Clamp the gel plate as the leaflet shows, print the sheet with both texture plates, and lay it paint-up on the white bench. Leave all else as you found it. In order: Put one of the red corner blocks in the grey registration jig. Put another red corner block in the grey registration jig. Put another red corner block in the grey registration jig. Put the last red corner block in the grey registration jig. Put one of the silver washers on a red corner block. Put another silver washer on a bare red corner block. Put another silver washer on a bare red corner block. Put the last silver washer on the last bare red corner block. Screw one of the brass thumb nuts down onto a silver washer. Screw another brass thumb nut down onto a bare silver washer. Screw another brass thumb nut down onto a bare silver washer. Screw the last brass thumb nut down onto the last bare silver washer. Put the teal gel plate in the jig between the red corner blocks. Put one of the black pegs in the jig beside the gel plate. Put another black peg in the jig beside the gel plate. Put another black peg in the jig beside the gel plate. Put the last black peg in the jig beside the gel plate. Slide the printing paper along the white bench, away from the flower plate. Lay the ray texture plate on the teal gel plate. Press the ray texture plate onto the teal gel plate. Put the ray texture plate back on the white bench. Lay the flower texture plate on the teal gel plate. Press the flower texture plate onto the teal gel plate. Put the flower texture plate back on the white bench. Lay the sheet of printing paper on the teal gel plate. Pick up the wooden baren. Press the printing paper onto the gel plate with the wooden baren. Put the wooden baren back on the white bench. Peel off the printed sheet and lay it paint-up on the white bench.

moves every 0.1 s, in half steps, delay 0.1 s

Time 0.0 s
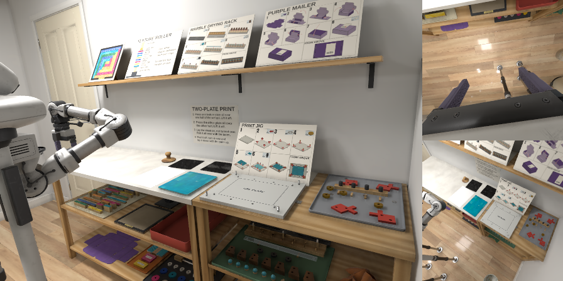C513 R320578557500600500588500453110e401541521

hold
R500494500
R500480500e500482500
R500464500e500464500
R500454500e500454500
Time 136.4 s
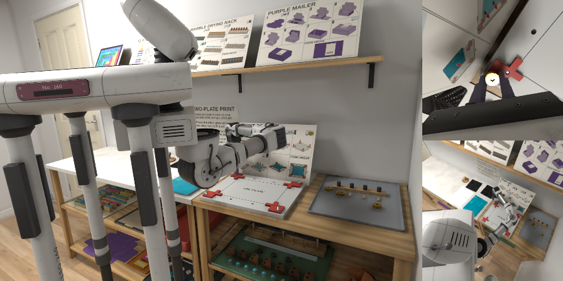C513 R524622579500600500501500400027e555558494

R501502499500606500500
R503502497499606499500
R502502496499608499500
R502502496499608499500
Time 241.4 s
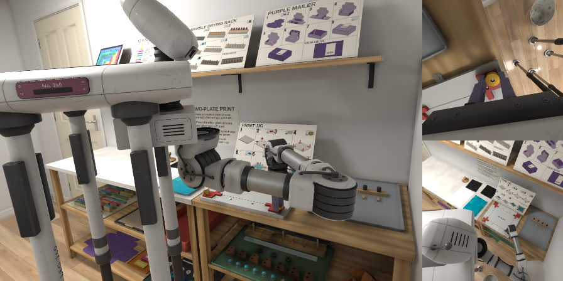C513 R554623475500600499419500441029e562569386

R500500500503606500500e496510498
R500500500500606500500
R501500501500606500500
R501500501500606500500
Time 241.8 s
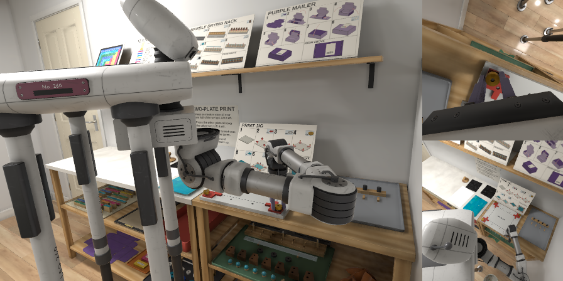C513 R554623475500600500401500515029e562570386

R501500501500606500500e500514500
R501500501501606501500
R501500501501608501500
R501500501500608500500
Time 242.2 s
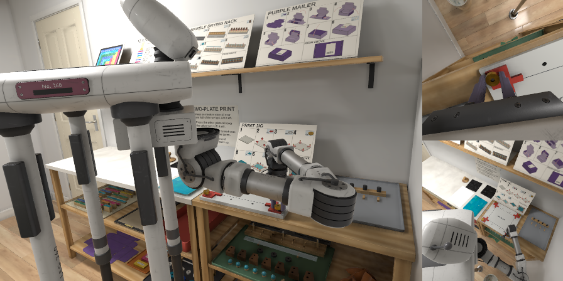C513 R554623476500600500440500580029e562572386

R501500501500606500500
R501500501501606499500e499510499
R501500501501606499500
R501500501501606501500
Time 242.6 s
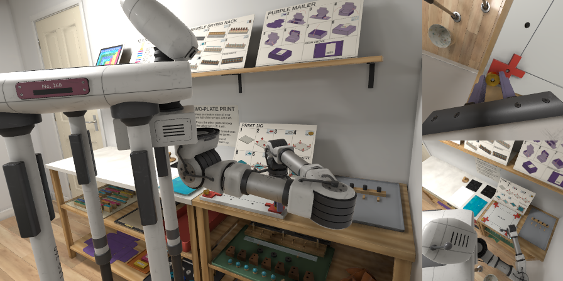C513 R554623476500600500515500599029e562573386

R501500501501606501500
R500500500500606500500e499516501
R500500500500600500510
R500500500500564500509
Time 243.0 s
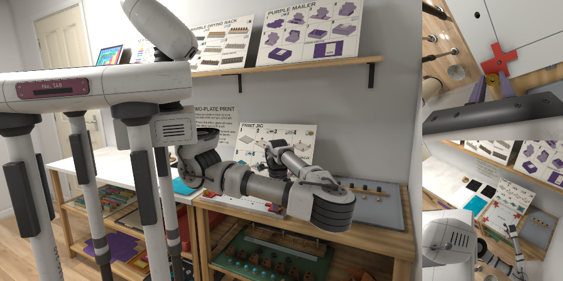C513 R554623476500600500585500553029e561576386

hold
hold
R500500500500500500500
hold
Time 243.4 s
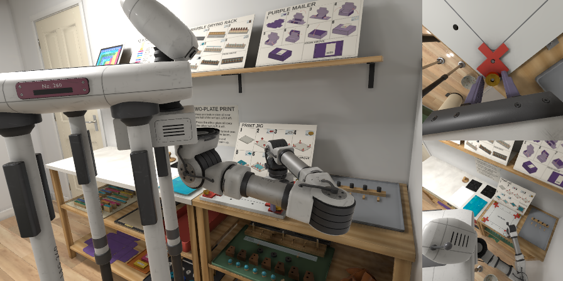C513 R554623476500600500590500544038e561576386

hold
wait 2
R500500500500456500500
R500500500500412500500
R500500500500396500500
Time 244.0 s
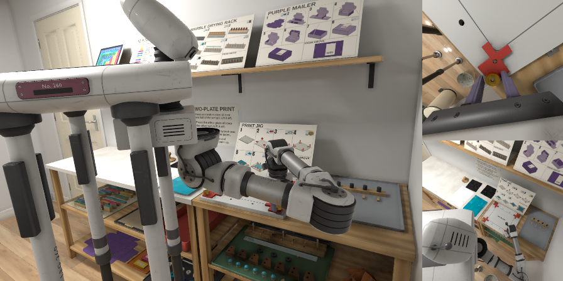C513 R554623476500600500572500569038e561575386

R500500500500394500500e500494497
R500500500501394499500
R500500500501394499500
R500500500499394499500e503490500
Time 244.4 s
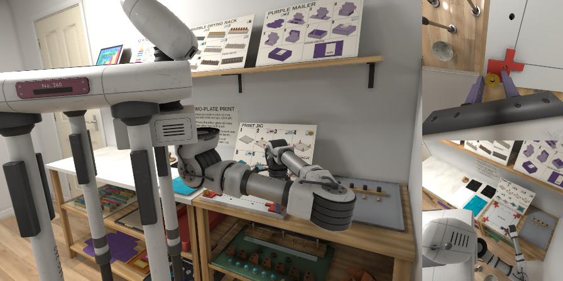C513 R554623476500600500493500600038e561573385

R500500500499394499500
R500500500500394500500
R500500500500394500500e500496500
R500500500500394500500
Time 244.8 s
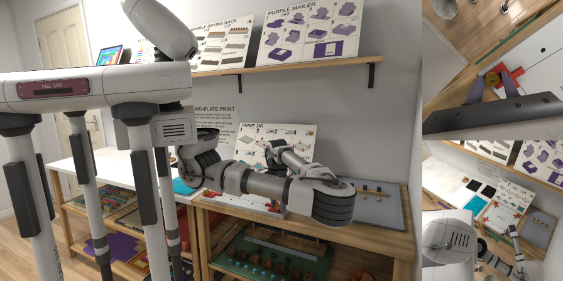C513 R554623476500600500424500565038e562571386

R500500500500394500500
R500500500500394500500
R500500500500394500500e500496500
R500500500499394499500
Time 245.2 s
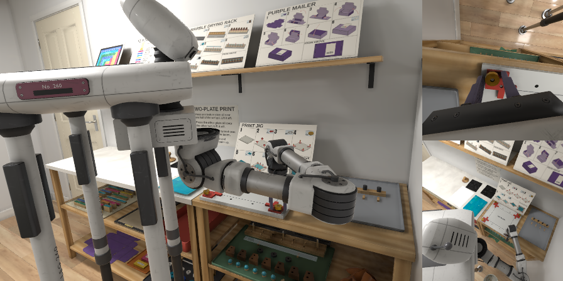C513 R554623476500600500400500502038e562569386

R500500500500394500500
R500500500500394500500e500494500
R501500499500394500500
R500500500500392500500e500498500
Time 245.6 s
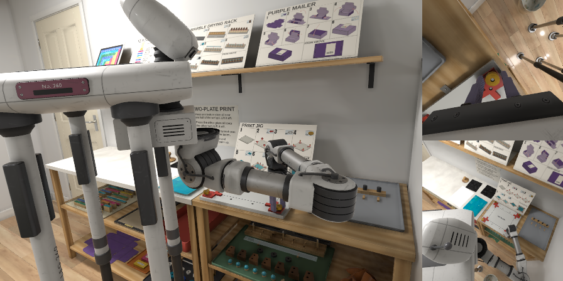C513 R554623476500600500428500431038e562568385

R500500500500394500500
R500500500500394500500
R500500500500394500500e500496500
R500500500500394500500
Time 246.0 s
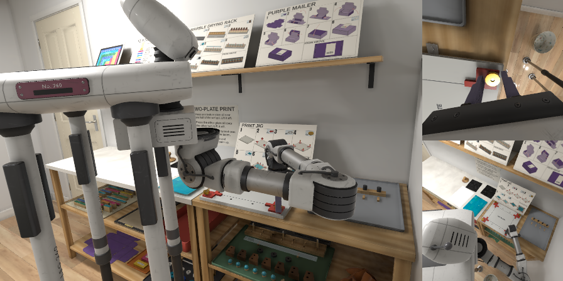C513 R554623476500600500508500400038e562567385

R500500500499394499500
R500500500499394499500e501496499
R500500500500394500500
R500500500500394500500
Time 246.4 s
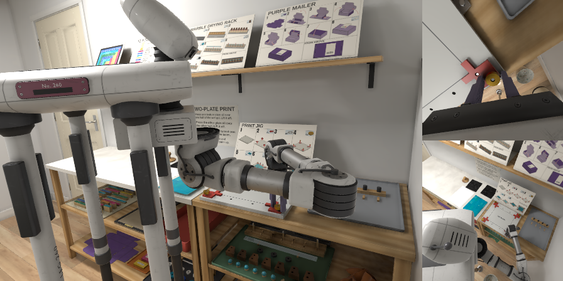C513 R554623476500600500569500428038e562566385

R500500500500400500480e500496500
R500500500500436500500
R501500501
hold
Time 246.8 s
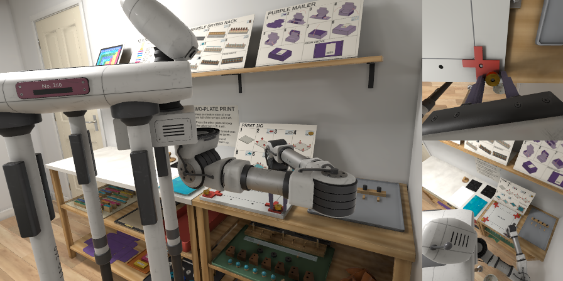C513 R554623476500600500595500468029e562565385

hold
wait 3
R500500500500544500500
R500500500500590500500
R500500500500608500500e500508500
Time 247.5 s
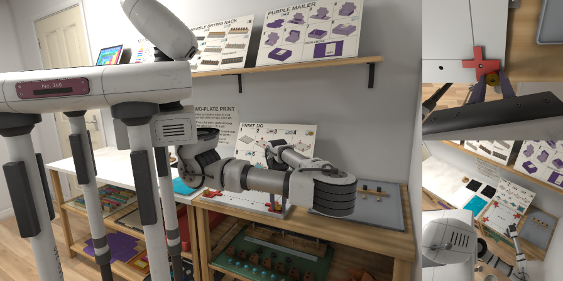C513 R554623476500600500585500448029e562565385

R500500500500608500500
R501500501500608500500
R500500500500608500500
R500500500500610500500e500510503
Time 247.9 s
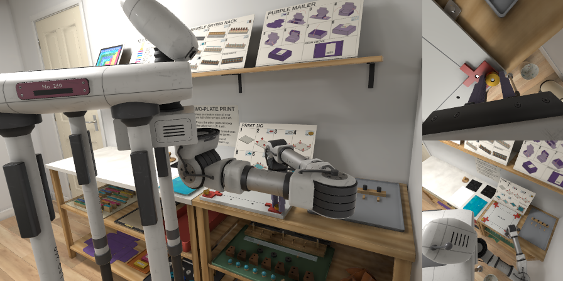C513 R554623476500600500513500401029e562566386

R500500500500610500500
R500498500501608499500
R500498500501608499500
R500498500501610501500
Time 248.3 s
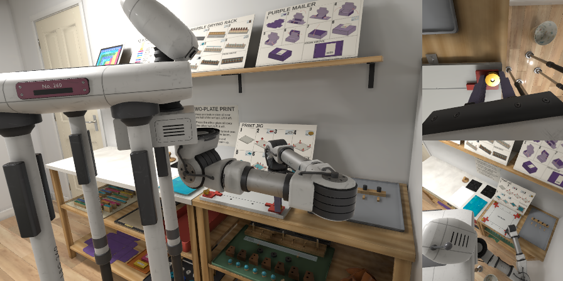C513 R554623476500600499445500416029e562568386

R500498500501610501500e497514497
R500498500500608500500
R500498500500608500500
R500498500500608500500
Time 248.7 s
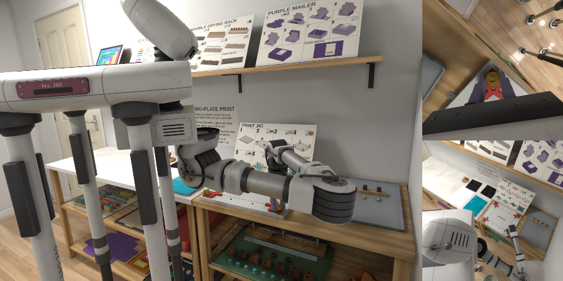C513 R554623476500600500402500481029e562570385

R500498500500608500500
R500498500500610500500e500510500
R500498500500610500500
R500498500500608500500
